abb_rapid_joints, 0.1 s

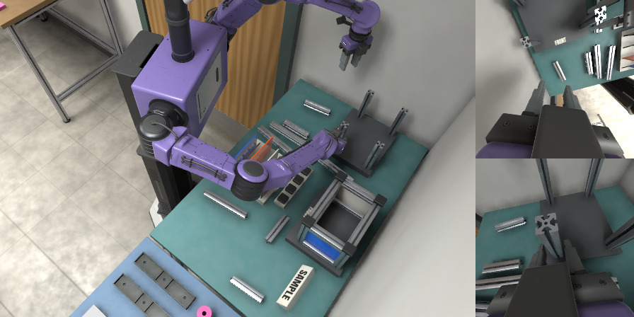R joints 86 12 71 75 -65 -23 -16, 575 141 108, 25 73 -64, 95 -32 0, 38. L joints 149 -12 -25 91 47 -78 -52, 530 328 297, 0 0 -100, -73 -68 0, 38. Torso joints 823. Base. Camera 488 -752 1239, -17 51 -84, 94 34 1
T_ROB_R: MoveAbsJ [85.9,11.8,70.6,74.9,-64.8,-23.3,-16.2], vmax, fine, tool0;
T_ROB_R: g_MoveTo 37.6;
T_ROB_L: MoveAbsJ [148.7,-11.9,-24.5,90.9,46.6,-77.6,-52.0], vmax, fine, tool0;
T_ROB_L: g_MoveTo 38.3;
Set_torso [822.9];
Set_base [0.0,0.0,0.0];

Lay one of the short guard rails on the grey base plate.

T_ROB_R: MoveAbsJ [90.4,13.2,71.4,78.1,-64.4,-26.0,-11.8], vmax, fine, tool0;
T_ROB_L: MoveAbsJ [148.7,-11.9,-24.5,91.1,46.6,-77.4,-52.1], vmax, fine, tool0;
Set_torso [824.0];
